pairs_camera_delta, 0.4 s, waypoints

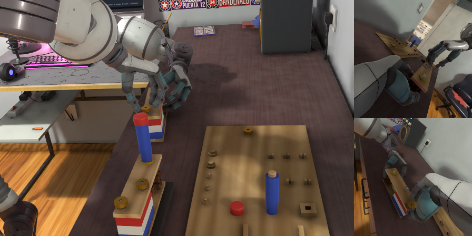R -91 -43 1221, 9 89 45, 85 -31 43, 34, tips 21 31 154, 33 85 154, 9 85 155. L -57 -54 1399, -64 69 -35, -68 -29 67, 39, tips 22 -27 153, 30 -85 155, 6 -89 154. Base. Camera 634, -10 -88 -46

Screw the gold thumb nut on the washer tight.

R: position x=+0 y=+0 z=+0 rotation rx=-2.5 ry=-32.1 rz=-15.9 grip=-1 thumb thumb_x=+0 thumb_y=+0 thumb_z=+0 index index_x=+0 index_y=+0 index_z=+0 middle middle_x=+0 middle_y=+0 middle_z=+0 | L: position x=+0 y=+0 z=+0 grip=-14 thumb thumb_x=+0 thumb_y=-12 thumb_z=-2 index index_x=+0 index_y=+6 index_z=-1 middle middle_x=+0 middle_y=+6 middle_z=-2 | base forward=+0 left=+0 turn_left=+0.0
